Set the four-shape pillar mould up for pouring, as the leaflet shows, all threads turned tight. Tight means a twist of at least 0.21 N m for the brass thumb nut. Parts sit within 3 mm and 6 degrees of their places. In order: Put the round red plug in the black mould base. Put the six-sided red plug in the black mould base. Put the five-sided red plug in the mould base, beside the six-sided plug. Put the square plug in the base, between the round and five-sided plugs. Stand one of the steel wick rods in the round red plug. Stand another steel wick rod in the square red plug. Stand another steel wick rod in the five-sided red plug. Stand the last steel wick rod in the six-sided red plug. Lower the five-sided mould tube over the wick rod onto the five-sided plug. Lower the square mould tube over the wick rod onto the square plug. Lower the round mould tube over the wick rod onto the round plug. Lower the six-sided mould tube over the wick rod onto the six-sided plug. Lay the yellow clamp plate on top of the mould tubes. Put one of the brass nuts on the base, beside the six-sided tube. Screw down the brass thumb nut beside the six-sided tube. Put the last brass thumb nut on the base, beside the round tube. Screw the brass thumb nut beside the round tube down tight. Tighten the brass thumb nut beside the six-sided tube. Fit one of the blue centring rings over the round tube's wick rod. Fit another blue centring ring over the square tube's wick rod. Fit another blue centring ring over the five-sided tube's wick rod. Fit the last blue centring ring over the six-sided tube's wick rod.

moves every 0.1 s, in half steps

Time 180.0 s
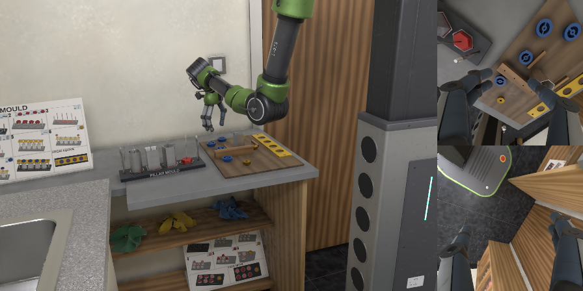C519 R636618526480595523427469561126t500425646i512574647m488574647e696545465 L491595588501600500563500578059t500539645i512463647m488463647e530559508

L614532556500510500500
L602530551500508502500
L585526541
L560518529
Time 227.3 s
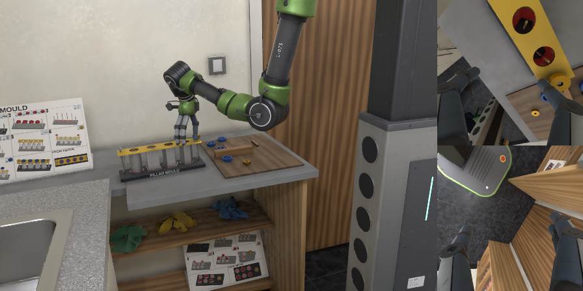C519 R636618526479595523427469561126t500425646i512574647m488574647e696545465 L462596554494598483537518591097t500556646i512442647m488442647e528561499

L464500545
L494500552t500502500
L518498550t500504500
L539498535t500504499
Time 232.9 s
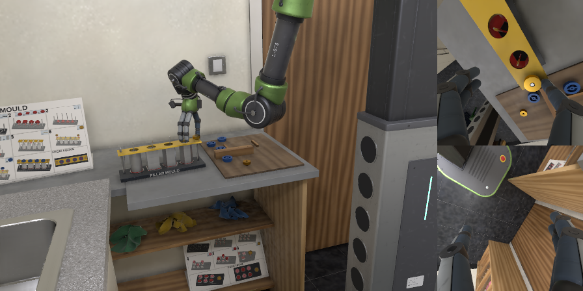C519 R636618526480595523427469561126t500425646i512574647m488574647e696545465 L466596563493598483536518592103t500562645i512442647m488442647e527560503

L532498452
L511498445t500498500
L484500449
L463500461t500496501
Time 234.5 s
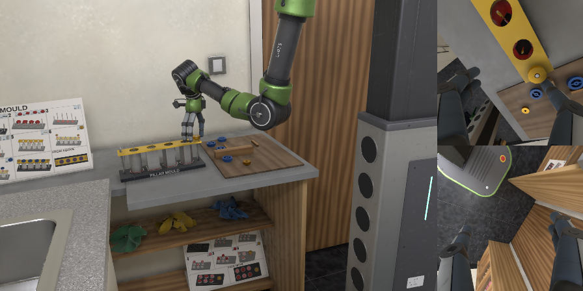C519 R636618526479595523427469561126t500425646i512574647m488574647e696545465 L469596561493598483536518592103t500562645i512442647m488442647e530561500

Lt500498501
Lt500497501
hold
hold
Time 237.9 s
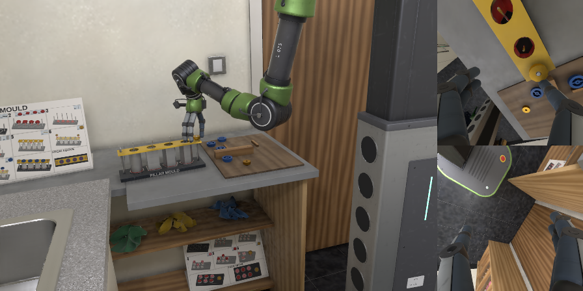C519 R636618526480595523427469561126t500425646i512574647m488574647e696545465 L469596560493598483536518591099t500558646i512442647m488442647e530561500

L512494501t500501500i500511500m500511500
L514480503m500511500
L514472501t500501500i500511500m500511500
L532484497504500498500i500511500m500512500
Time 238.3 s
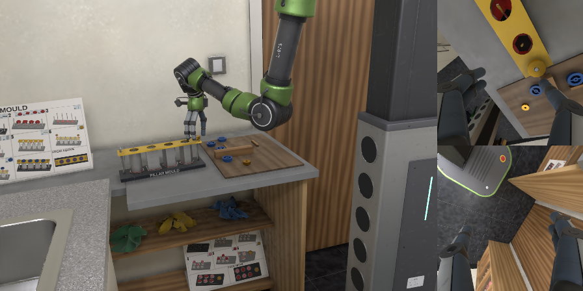C519 R636618526480595523427469561126t500425646i512574647m488574647e696545465 L471594561493598483536518592089t500559646i512452647m488453647e531561500

L557510493506498499500i500511500m500512500
L585534489508498497500i500512500m500512500
L599546490510498497500i500512500m500512500
L607552491512498495500t500497500i500501499m500501499
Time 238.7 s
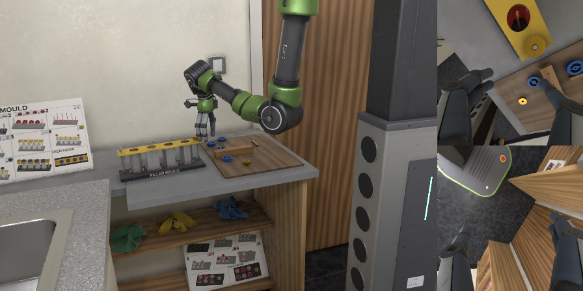C519 R636618526480595523427469561126t500425646i512574647m488574647e696545465 L482597560495599487535514592076t500559646i512466647m488467647e539563493

L609556495512498495500t500491500i500502499m500502499
L609560497t500493500i500504500m500503500
L606560499506500497500t500489500i500505500
L603556496508498497500t500488500
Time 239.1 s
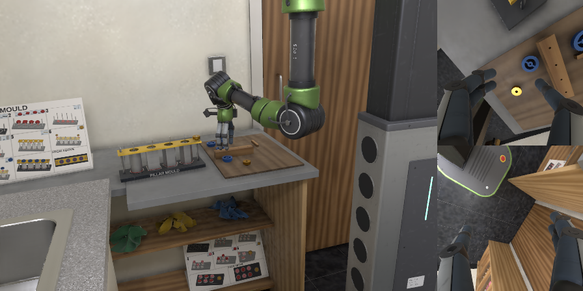C519 R636618526480595523427469561126t500425646i512574647m488574647e696545465 L500607560497600492535509593064t500550646i512470646m488470646e550563482

L595552492510496495500t500488500i500502500
L581542491512494495500t500488500
L565532489512494495500t500488500
L541518493t500498500i500502500m500502500
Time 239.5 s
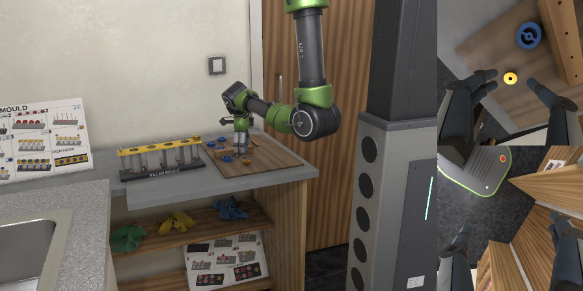C519 R636618526480595523427469561126t500425646i512574647m488574647e696545465 L514614559499600498533503594047t500535646i512472646m488472647e556562471

Lt500495499i500505499m500505499
Lt500498500i500501500m500501500
Lt500493499i500502500m500502500
Lt500497500i500497500m500497500
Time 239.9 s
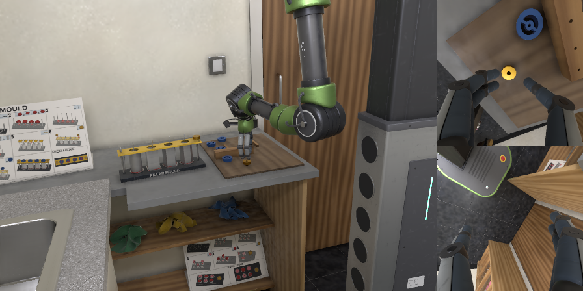C519 R636618526480595523427469561126t500425646i512574647m488574647e696545465 L517615559500600500532500595040t500531645i512474646m488474646e557561469

Li500498500
L500500498
hold
L500502498
hold
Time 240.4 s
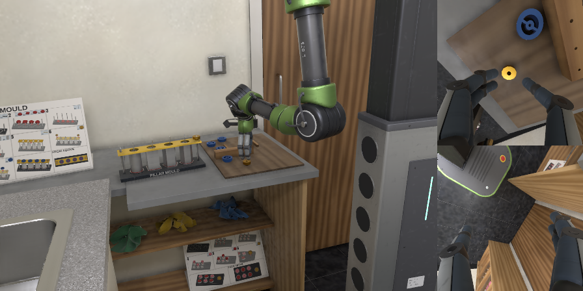C519 R636618526480595523427469561126t500425646i512574647m488574647e696545465 L517615558500600500532500595040t500529645i512472646m488472646e557561469

hold
L498500500
hold
hold
L498516500t500499500
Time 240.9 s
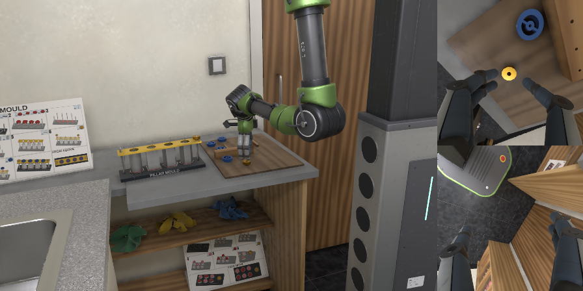C519 R636618526480595523427469561126t500425646i512574647m488574647e696545465 L517616558500600500532500595040t500529645i512472646m488472646e557561469

L496530498t500495499i500503500m500503500
L496540498t500499500i500500501m500501500
L496538498t500496499i500503499m500504499
L498526500t500499500i500502500m500502500
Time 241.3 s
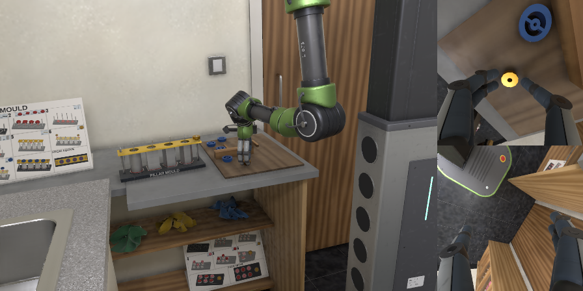C519 R636618526480595523427469561126t500425646i512574647m488574647e696545465 L516621558500600500532500595036t500527645i512473646m488473646e557561469

Lt500498500
Lt500494499i500505500m500504500
Lt500499500i500501500m500500501
L500500498t500502501i500499501
hold
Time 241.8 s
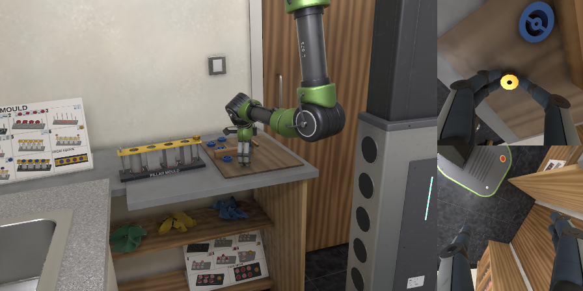C519 R636618526480595523427469561126t500425646i512574647m488574647e696545465 L516623558500600500532500595032t500524645i512476647m488475647e557561470

Lt500497501i500504500m500505500
Li500506500
L500500500t500495500m500506500
Lt500495500i500505500m500505500
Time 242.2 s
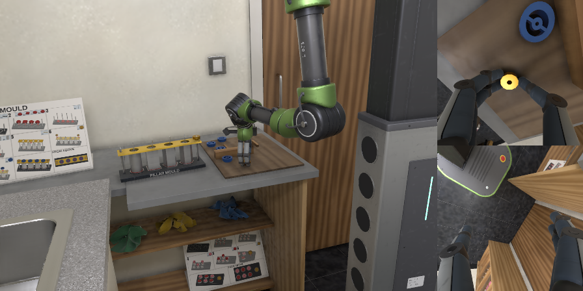C519 R636618526480595523427469561126t500425646i512574647m488574647e696545465 L516623558500600500532500595023t500521646i512481647m488480647e557561469

Lt500499500i500506500m500506500
Lt500498499i500501499m500502499
Lt500494498i500504498m500504498
Lt500489496i500506497m500506497
Lt500488495i500508497m500508497
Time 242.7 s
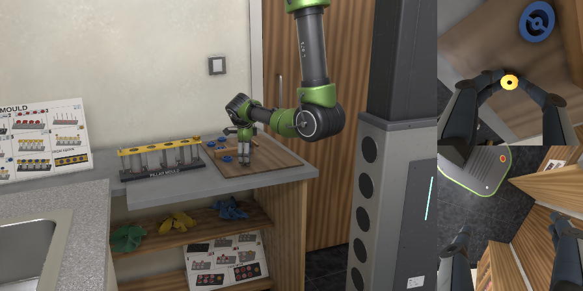C519 R636618526480595523427469561126t500425646i512574647m488574647e696545465 L516623558500600500532500595021t500520645i512482646m488481647e557561469

Lt500489496m500509497
hold
Lt500491497
L500494500
L500484500
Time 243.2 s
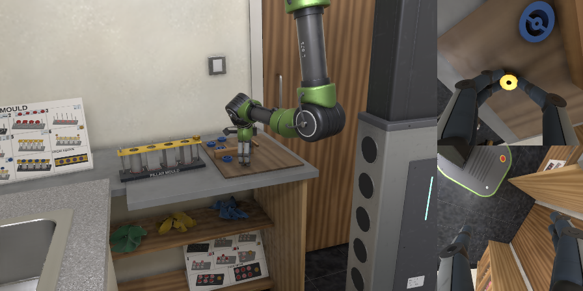C519 R636618526480595523427469561126t500425646i512574647m488574647e696545465 L516623558500600500532500595020t500518645i512482646m488481646e557561469

L486466497500500498500
L463450489502500496500
L433434484502500494500
L411426479503500492500
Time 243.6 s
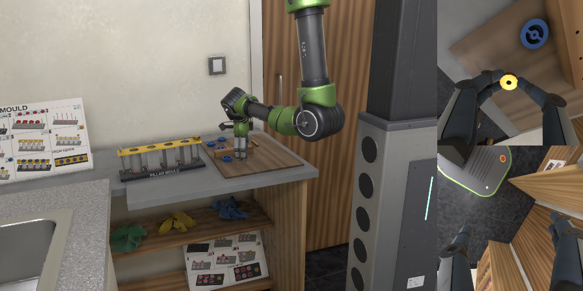C519 R636618526479595523427469561126t500425646i512574647m488574647e696545465 L513617558501600501532499595020t500518645i512482646m488481646e558562472

L397422479503500492500
L389428481502500494500
L381436486504500496500
L374448490
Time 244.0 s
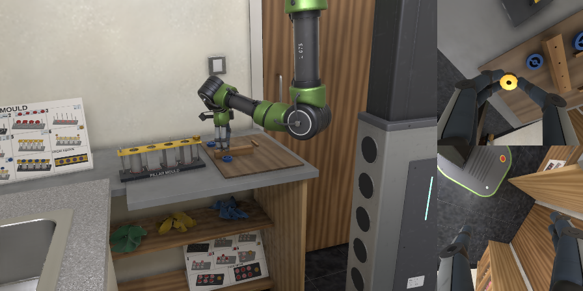C519 R636618526479595523427469561126t500425646i512574647m488574647e696545465 L494604554505600503532495595020t500518645i512482646m488481646e551563482

L372456491504498500500
L370460493504498500500
L370460493504498502500
L370458493504500502500
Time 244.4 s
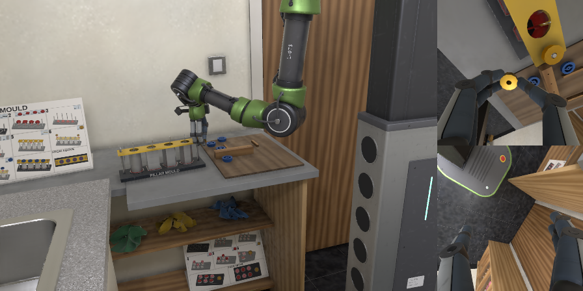C519 R636618526480595523427469561126t500425646i512574647m488574647e696545465 L473597553506600506531493595020t500518645i512482646m488481646e537563491

L372456491504500502500
L374454490
L375452488502498502500
L377450486500498504500
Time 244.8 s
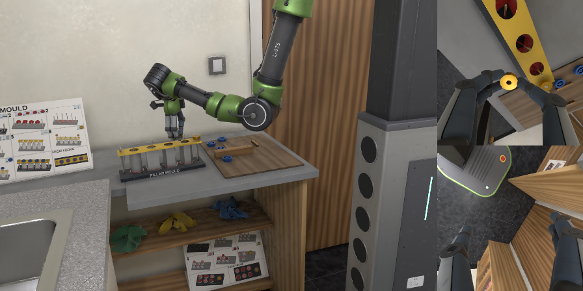C519 R636618526480595523427469561126t500425646i512574647m488574647e696545465 L455591552505600508531491595020t500518645i512482646m488481646e520559497

L377450486
L375454484
L373468485498500504500
L373490487496500506500
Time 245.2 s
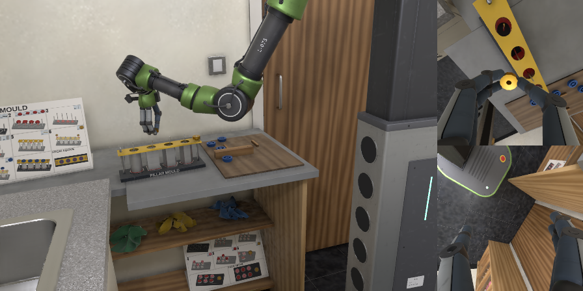C519 R636618526480595523427469561126t500425646i512574647m488574647e696545465 L432583550504600507530492595020t500518645i512482646m488481646e503551501

L376514490494500505500
L386538493492502505500
L406552496490502505500
L428554498492502505500
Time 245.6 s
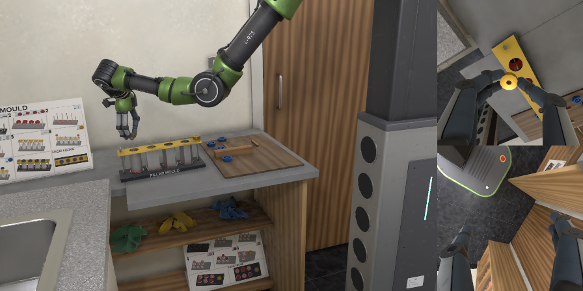C519 R636618526480595523427469561126t500425646i512574647m488574647e696545465 L412588548502600503531496595020t500518645i512482646m488481646e487540504

L456542500494502505500
L478524498
hold
L500500498
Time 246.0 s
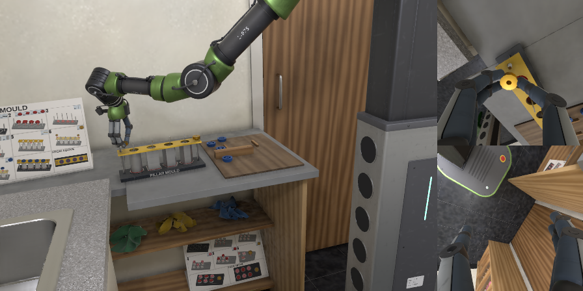C519 R636618526480595523427469561126t500425646i512574647m488574647e696545465 L406594548501600500532500595020t500518645i512482646m488481646e483536506

hold
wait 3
L504496500
hold
hold
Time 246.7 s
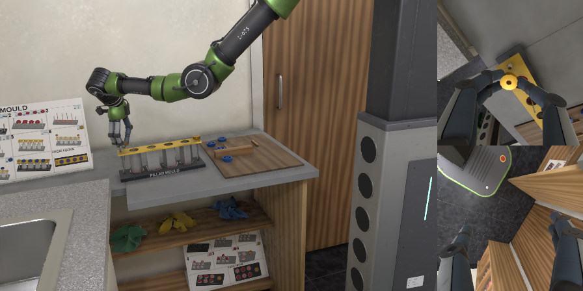C519 R636618526480595523427469561126t500425646i512574647m488574647e696545465 L406594548500600500532500595020t500518645i512482646m488481646e483536506

hold
hold
L498496500
L494496501500500502500
L490496503
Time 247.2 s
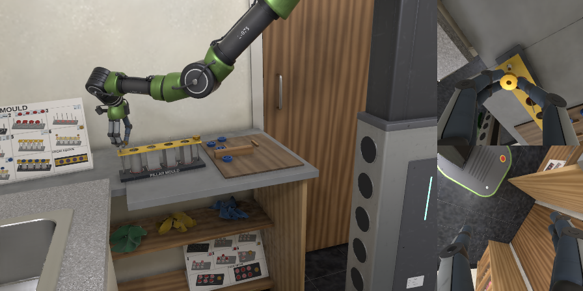C519 R636618526480595523427469561126t500425646i512574647m488574647e696545465 L405594549500600500532500595020t500518645i512482646m488481646e482535506

L490498503
L490498503
L488498503
L488498503
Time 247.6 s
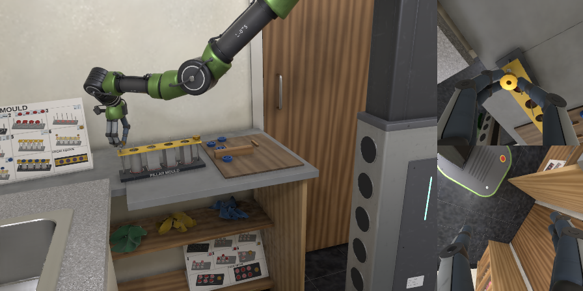C519 R636618526480595523427469561126t500425646i512574647m488574647e696545465 L403594549499600500532500595020t500518645i512482646m488481646e480533507

L492500501
L494502500
L498504500
L500506500
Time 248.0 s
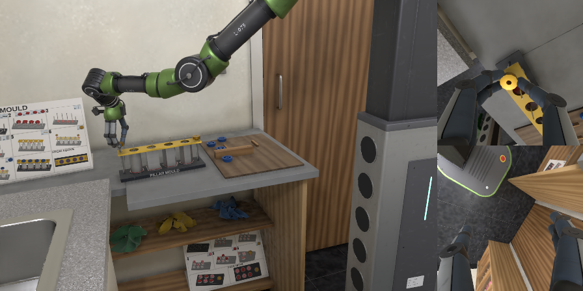C519 R636618526480595523427469561126t500425646i512574647m488574647e696545465 L402595550499600500532500595020t500518645i512482646m488481646e479531507

L502508498
L504508498
L502508498
L502510498
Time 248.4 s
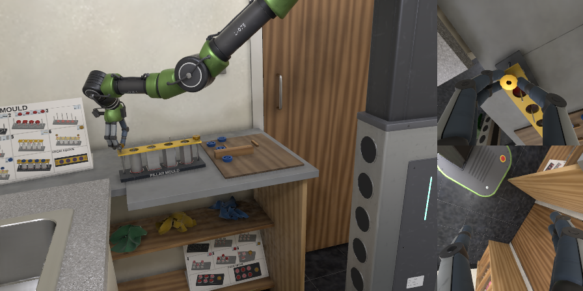C519 R636618526480595523427469561126t500425646i512574647m488574647e696545465 L402596550499600500532500595020t500518645i512482646m488481646e478531507

L502510498
L502508498
L502506498t500492498i500509497m500510497
hold
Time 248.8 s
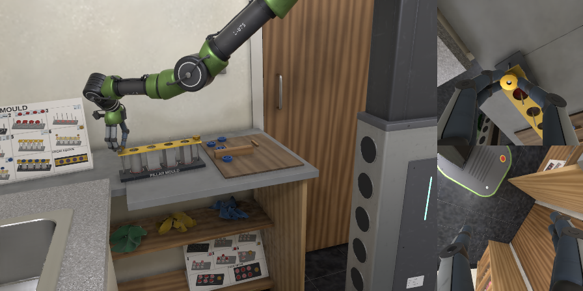C519 R636618526480595523427469561126t500425646i512574647m488574647e696545465 L402598550499600500532500595020t500519645i512482646m488481646e478531507

hold
L502500500
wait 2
L502498498498498500500t500492498i500507498m500508498
L502498498498496502500t500497499i500503499m500503499
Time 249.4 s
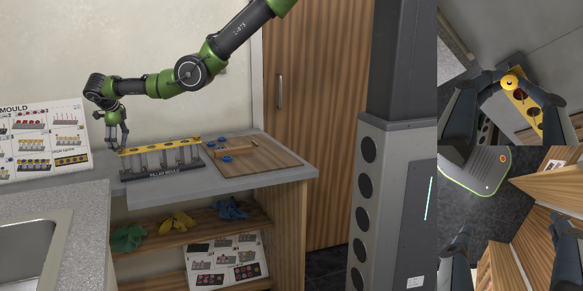C519 R636618526480595523427469561126t500425646i512574647m488574647e696545465 L402598550499600499532501595020t500520645i512483646m488482646e478530507

L502498496496494502500t500501500i500499500m500499500
L502498496496494502500t500502500i500498500m500498500
L502496494496494502500t500503500i500497500m500497500
L503496492496494500500t500504500i500496500m500496500
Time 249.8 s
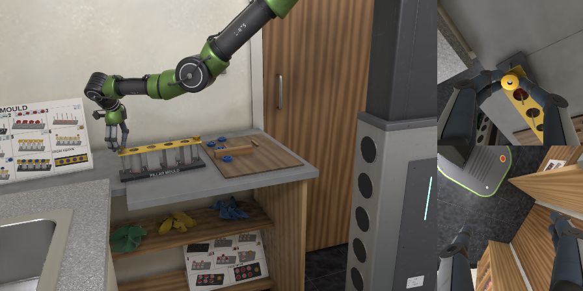C519 R636618526480595523427469561126t500425646i512574647m488574647e696545465 L402598549499600497529503596025t500522646i512481646m488480647e479531508

L503494492496494502500t500510500i500489500m500490500
L503494492496494502500t500520499i500481500m500483500
L503494492494494501500t500524500i500476500m500476500
L503494492494494501500t500525500i500473500m500473500
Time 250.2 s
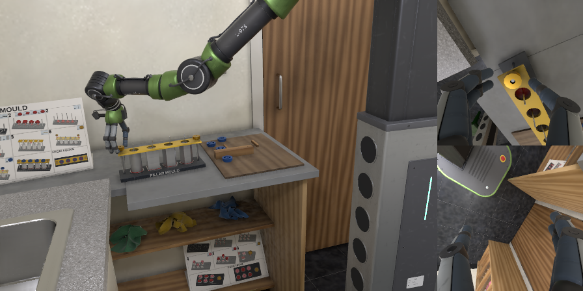C519 R636618526480595523427469561126t500425646i512574647m488574647e696545465 L402598548498600495526505597059t500540645i512464647m488464647e480533507

L501494492496494502500t500519500i500478500m500478500
L501496492496492500500
L501496492496494500500
L503496490496494500500
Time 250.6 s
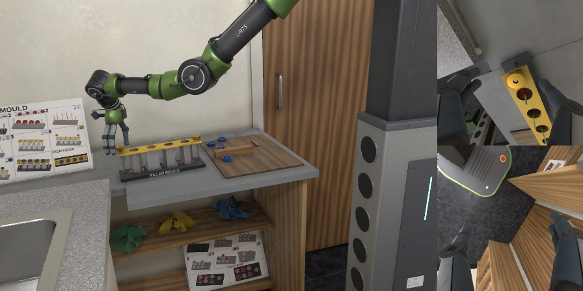C519 R636618526480595523427469561126t500425646i512574647m488574647e696545465 L401597547499600492521508597099t500559645i512443647m488443647e480533507

L503496490496494502500
L503496490496494502500
L501496492496494502500
L501496492496494502500
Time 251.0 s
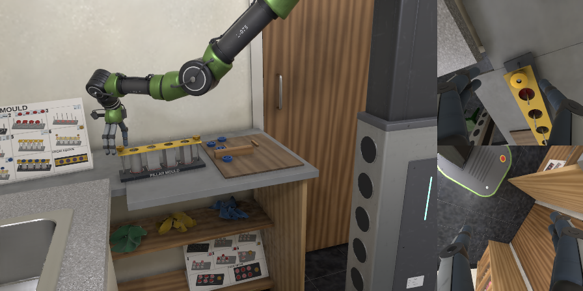C519 R636618526480595523427469561126t500425646i512574647m488574647e696545465 L401597546498599489518511598100t500559645i512442647m488442647e481534507

L501496490494494501500
L503496490494494501500
L503496490496494502500
L503496490496494502500
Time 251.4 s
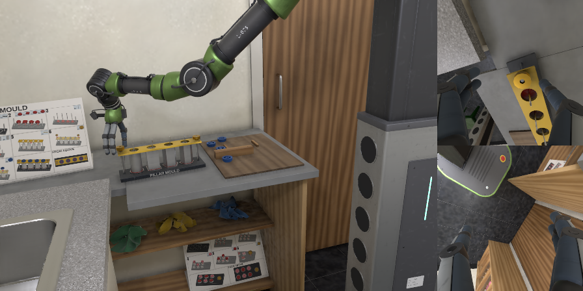C519 R636618526480595523427469561126t500425646i512574647m488574647e696545465 L401597544498599487515514598100t500559645i512442647m488442647e482535507

L501496490496494502500
L501496490496494500500
L501496490496494500500
L501496490496494500500
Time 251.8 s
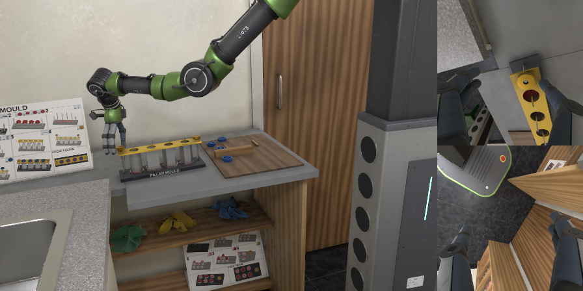C519 R636618526480595523427469561126t500425646i512574647m488574647e696545465 L401596543498599484511516598100t500559645i512442647m488442647e482535507

hold
hold
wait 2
L503496492498498502500
L503496484
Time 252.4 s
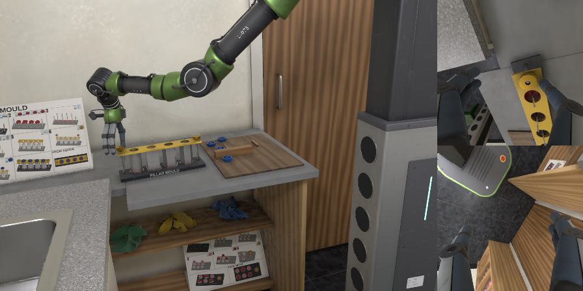C519 R636618526480595523427469561126t500425646i512574647m488574647e696545465 L401596542499599483510517598100t500559645i512442647m488442647e482535507

L518496475
L531496468
L534498459
L522498450
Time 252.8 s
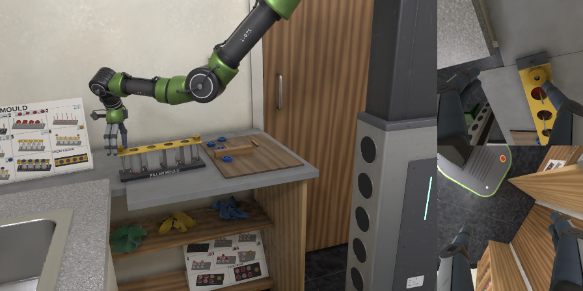C519 R636618526480595523427469561126t500425646i512574647m488574647e696545465 L404596538498598482509518598103t500562645i512442647m488442647e486540505

L500498446t500496501
L478498450t500495501
L459498464t500494501
L445496485
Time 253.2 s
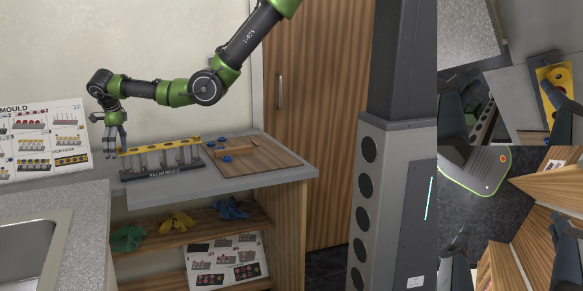C519 R636618526479595523427469561126t500425646i512574647m488574647e696545465 L404596530499598482510518598100t500559645i512442647m488442647e486540501

L441498511t500497501
L455500534t500501500
L480498549
L506494553t500503500
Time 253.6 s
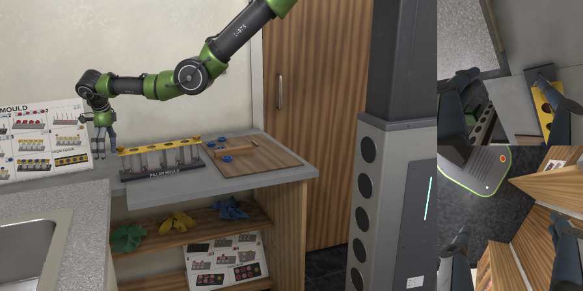C519 R635618526480595523427469561126t500425646i512574647m488574647e696545465 L395596533499598482509518598097t500556646i512442647m488442647e478531504

L530494545
L548496532t500503499
L557498509t500504499
L559498485t500501499
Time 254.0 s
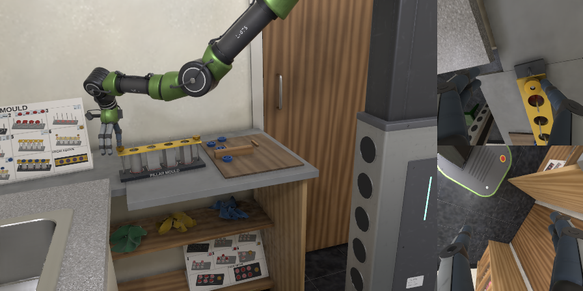C519 R636618526480595523427469561126t500425646i512574647m488574647e696545465 L399596540498598482508518598101t500560645i512442647m488442647e482535506

L545498464
L524498450t500498500
L498500446t500497501
L476500450t500496501
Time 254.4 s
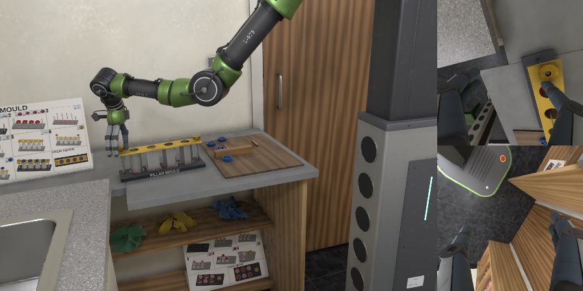C519 R636618526480595523427469561126t500425646i512574647m488574647e696545465 L406596534498598482509518598104t500563644i512442647m488442647e488541503

L459500466t500495501
L445498485t500495501
L441498513t500497501
L453498534
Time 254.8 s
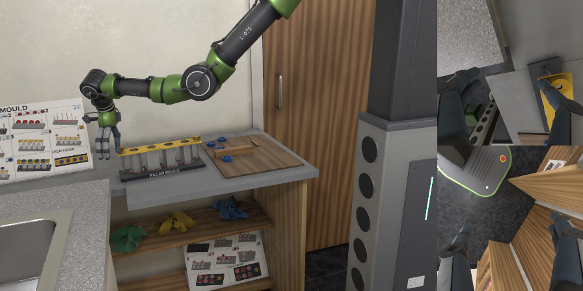C519 R636618526479595523427469561126t500425646i512574647m488574647e696545465 L400596529498598482510518598097t500556646i512442647m488442647e481535502

L480498549t500501500
L504496552t500503500
L530496545t500503499
L548496532t500504499
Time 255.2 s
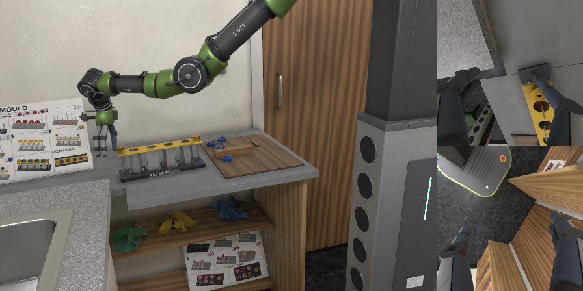C519 R636618526480595523427469561126t500425646i512574647m488574647e696545465 L396596538498598482509518598096t500556646i512442647m488442647e479532506

L557498509t500505499
L559498485
L545498464
L526498448t500498500
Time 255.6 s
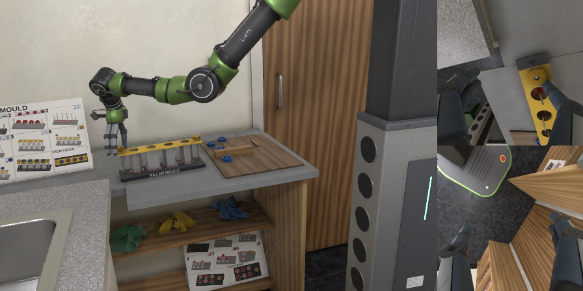C519 R636618526480595523427469561126t500425646i512574647m488574647e696545465 L404596538498598482509518598103t500562645i512442647m488442647e487540505

L498498446t500497500
L476498450t500495501
L458498468
L445498487t500495501
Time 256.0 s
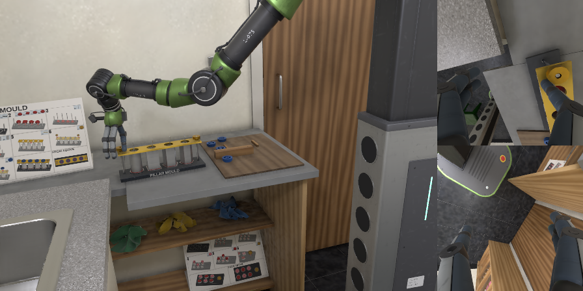C519 R636618526479595523427469561126t500425646i512574647m488574647e696545465 L404596530499598482511518598100t500560645i512442647m488442647e486540501

L441498513
L455500532
L480498549
L504496552t500502500
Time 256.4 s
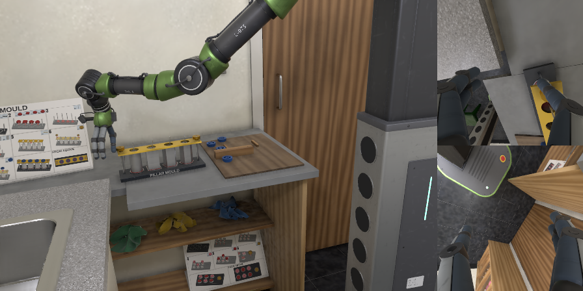C519 R635618526480595523427469561126t500425646i512574647m488574647e696545465 L395596533499598482509518598096t500555646i512442647m488442647e478531504

L530496545t500504500
L544496532
L543498518t500504499
hold
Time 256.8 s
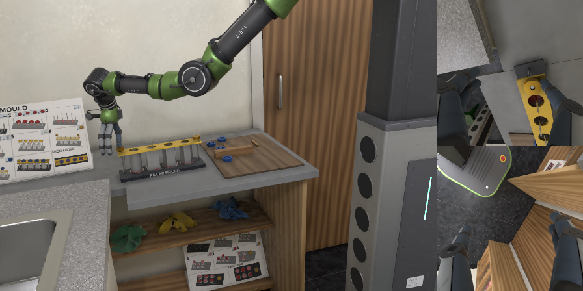C519 R636618526480595523427469561126t500425646i512574647m488574647e696545465 L398596540498598482508518598101t500560646i512442647m488442647e482535507

hold
hold
Lt500499501
hold
